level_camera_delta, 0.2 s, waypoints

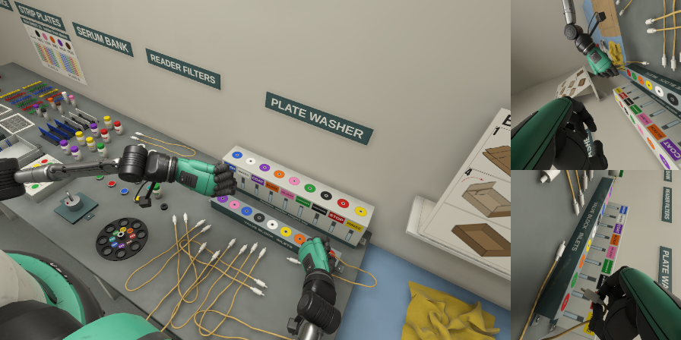R 230 657 373, 72 46 52, -57 -3 82, 0, tips 16 42 104, 20 49 107, 7 45 63, -10 43 56, -22 42 51. L -29 513 491, 67 33 67, -71 1 71, 6, tips 17 -32 106, 18 -62 108, 6 -44 74, -10 -40 66, -21 -39 59. Base. Camera 754, 5 70 71, 100 -7 0

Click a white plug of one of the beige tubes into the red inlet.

R447525451482544542500t505515490i504484487m500500500r500500500l501500500 L499499500t500500500i500500500m499500500r500500500l500500500 B500500500
